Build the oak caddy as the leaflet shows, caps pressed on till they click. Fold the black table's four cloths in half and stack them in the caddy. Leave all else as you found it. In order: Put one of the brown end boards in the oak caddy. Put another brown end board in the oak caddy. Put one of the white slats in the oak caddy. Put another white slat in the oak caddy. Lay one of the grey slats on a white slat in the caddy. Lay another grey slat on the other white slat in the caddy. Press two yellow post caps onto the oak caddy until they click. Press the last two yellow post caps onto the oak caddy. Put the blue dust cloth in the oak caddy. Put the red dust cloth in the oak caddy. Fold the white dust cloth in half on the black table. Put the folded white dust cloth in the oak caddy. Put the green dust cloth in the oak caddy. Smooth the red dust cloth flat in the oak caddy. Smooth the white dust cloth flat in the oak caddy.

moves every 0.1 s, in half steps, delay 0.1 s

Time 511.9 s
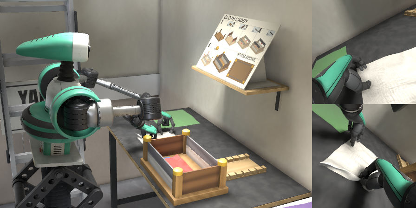C520 R493711689500600506592498539000t514539625i524547625m506549625r490540560l479540554e496631601 L518710727511597477408501461040t515481624i524426625m506426625r490460566l479461560e410638738

R503496501501500497500r500501498l500501498
R503490501r500501498
R503482501503500496500l500501499
R503478501502500495500r500501499l500501499
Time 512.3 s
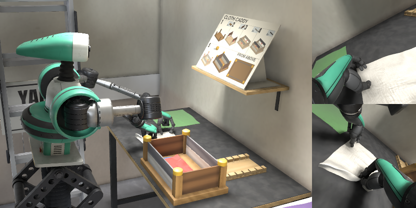C520 R493710689501600506592496539000t514539625i524547625m507549625r490541557l478540552e496630601 L518710727511597477408501461040t515481624i524426625m506426625r490460566l479461560e410638738

R504476503502500495500r499501499
R506476503503500494500l500501499
R508476502505500493500r500501499
R507476501505500493500 Lm500493501
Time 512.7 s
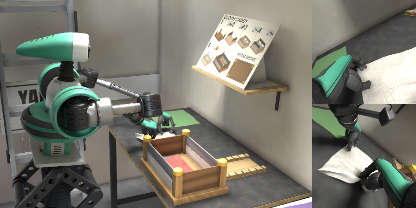C520 R494704690506599509592491539000t514539625i524547625m507549625r490542556l478542551e496627601 L518710727511597477408501461040t515481624i524426625m506426625r490460566l479461560e410638738

R508476502504500491500
R509478504504500491500
R509480504505500493500
R511480503505502493500 Lm500494502
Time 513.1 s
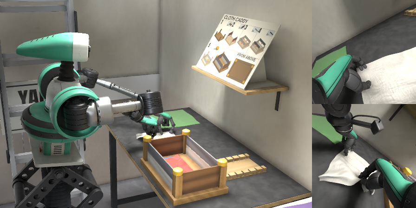C520 R496699690513598512591484538000t514539625i524547625m507549626r490543556l478542551e497625600 L518710727511597477408501461040t515481624i524426625m506425625r490460566l479461560e410638738

R514478504504502491500
R515480506504500491500 Lm500494503
R516484505505500493500
R519484505505500493500
